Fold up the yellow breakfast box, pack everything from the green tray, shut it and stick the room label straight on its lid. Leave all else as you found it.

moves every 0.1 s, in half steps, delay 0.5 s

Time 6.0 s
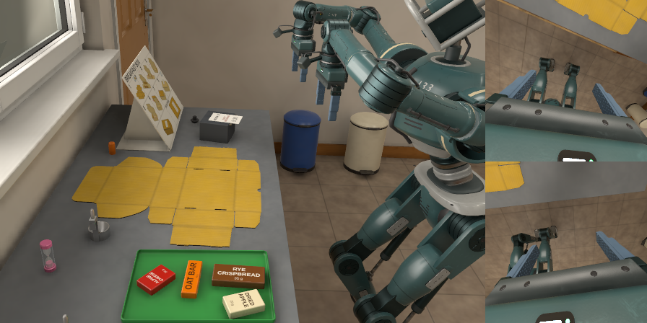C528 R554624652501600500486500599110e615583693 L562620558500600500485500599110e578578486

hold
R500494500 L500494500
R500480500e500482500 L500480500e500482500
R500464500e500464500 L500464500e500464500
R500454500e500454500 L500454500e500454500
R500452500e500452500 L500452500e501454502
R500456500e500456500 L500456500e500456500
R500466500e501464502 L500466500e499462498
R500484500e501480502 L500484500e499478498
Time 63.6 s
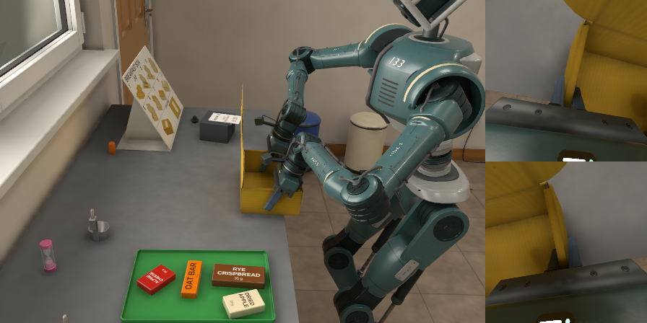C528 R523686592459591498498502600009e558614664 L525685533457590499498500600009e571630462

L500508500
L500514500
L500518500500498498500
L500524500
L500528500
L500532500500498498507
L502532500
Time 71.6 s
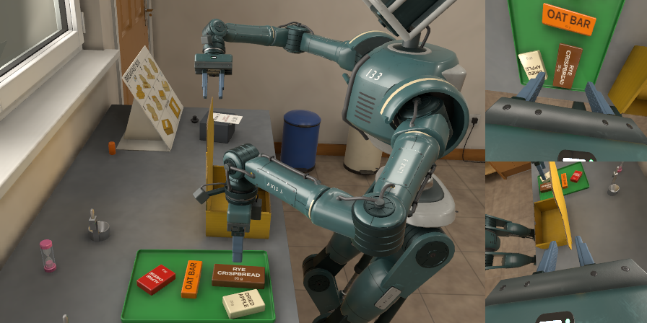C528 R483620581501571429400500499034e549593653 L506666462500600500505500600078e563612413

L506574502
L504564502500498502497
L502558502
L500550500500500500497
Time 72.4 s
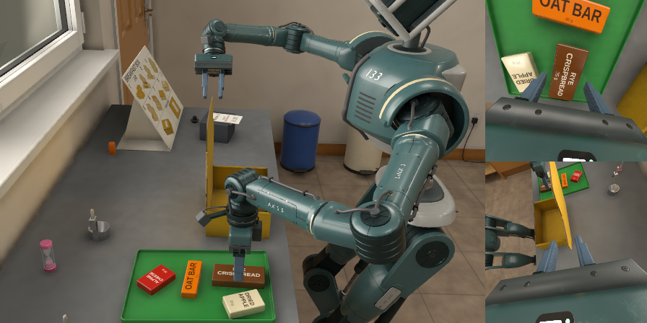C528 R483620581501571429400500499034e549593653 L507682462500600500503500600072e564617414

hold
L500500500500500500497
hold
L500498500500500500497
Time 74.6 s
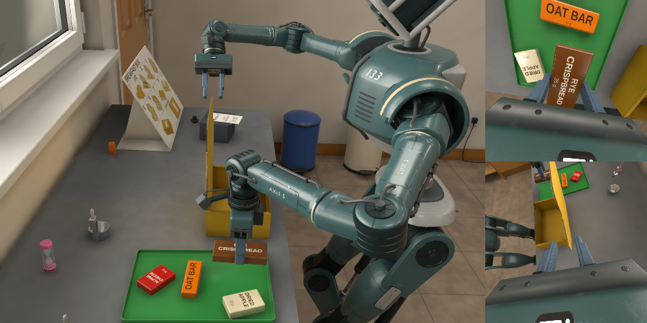C528 R483620581501571429400500499034e549593653 L507670462500600500504500600057e563612413

L494498636500498500500
L494500638e421520591
L494500638500498500500
L492500638
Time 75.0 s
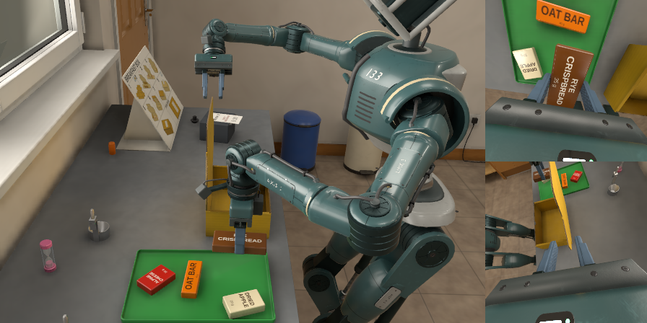C528 R483620581501571429400500499034e549593653 L507664468500600500504500600057e560612415

L494500638502498500500
L494498638502498500500
L494502634
L494510624500498500500
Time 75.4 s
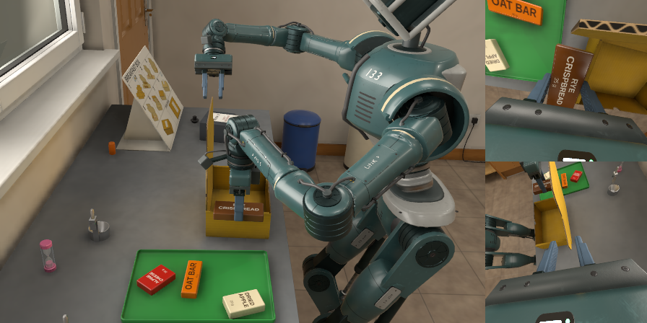C528 R483620581501571429400500499034e549593653 L505662496500600500502500600057e543617432

L495540584e493508576
L498570540e506522532
L498592510e514536508
L500596502
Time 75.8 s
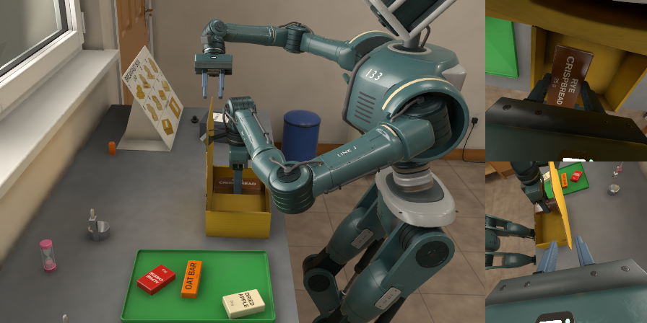C528 R483620581501571429400500499034e549593653 L504662526501600500500500600057e530620457

L500574500
L500548500502500502512
L500522500
L500508498
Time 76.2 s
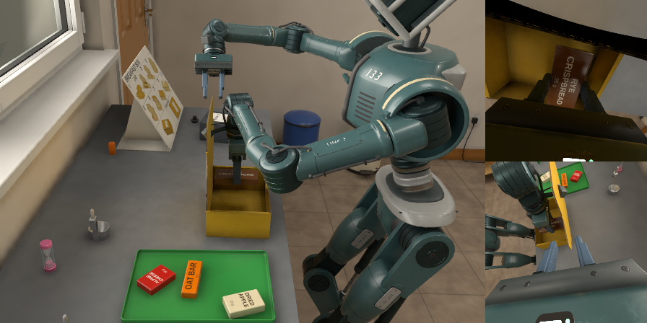C528 R483620581501571429400500499034e549593653 L503670545501600499499501600057e528622475

hold
hold
hold
L500450500
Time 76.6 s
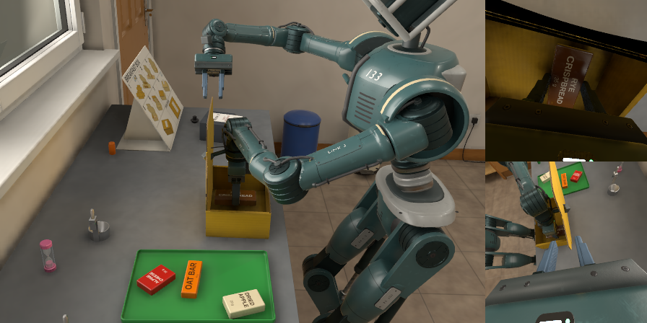C528 R483620581501571429400500499034e549593653 L503686546500600500499500600063e531629476

L500400498
L500388490
L502408474500498498500e484458476
L503446430498494498500e499476436
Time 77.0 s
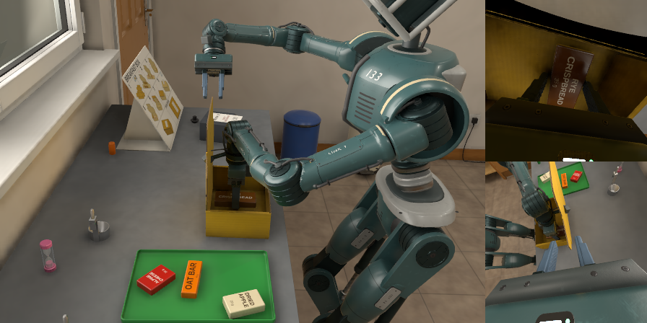C528 R483620581501571429400500499034e549593653 L503687545500600500499500600069e531630475

L505482388498488500500e517496398
L508500368500486500500e533506380
L508504366500486500497e543500381
L508506368500488498500
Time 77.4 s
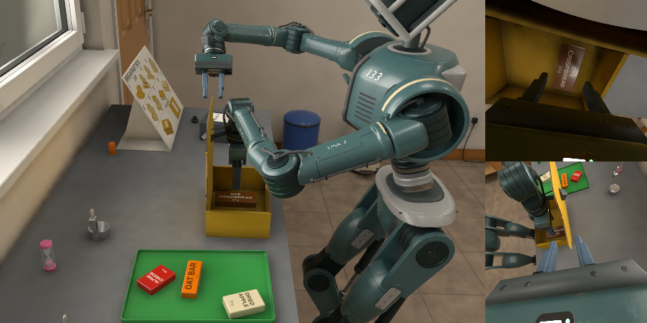C528 R483620581501571429400500499034e549593653 L503669544500600500499500600069e528624474

L508504366500488498500
L508504366498486500500
L508504366498486500500
L508504368500486500500
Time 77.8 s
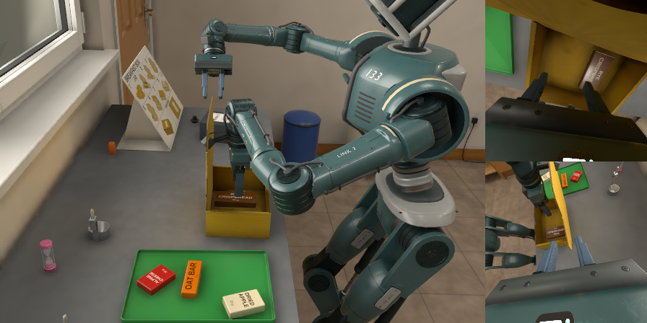C528 R483620581501571429400500499034e549593653 L504664524500600500492500600069e531621454

L508504368500488500500
L508504366498488500500
L508504368498486498497e575460445
L506502368500486498500
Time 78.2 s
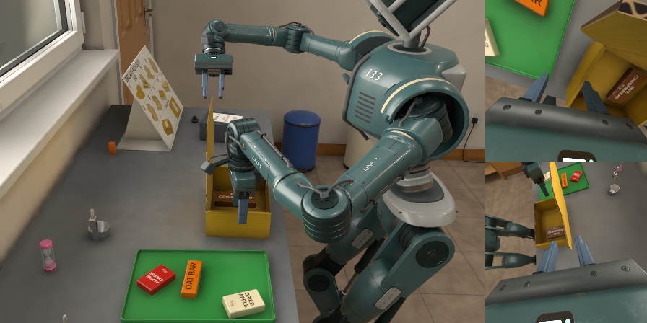C528 R483620581501571429400500499034e549593653 L506665491500600500480500598066e545619430

L506502376500488500500
L505502422500492500500
L500500474
hold
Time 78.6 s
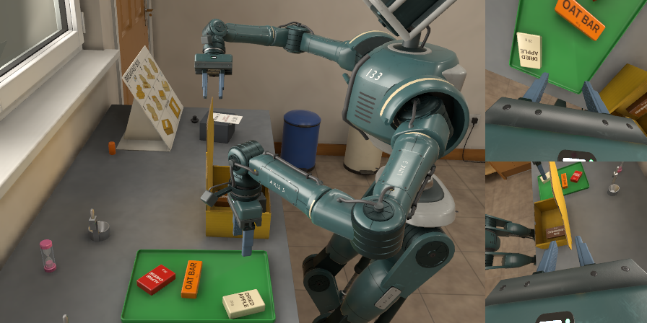C528 R483620581501571429400500499034e549593653 L508666461500600500471500596064e563614413

hold
hold
hold
L500500502
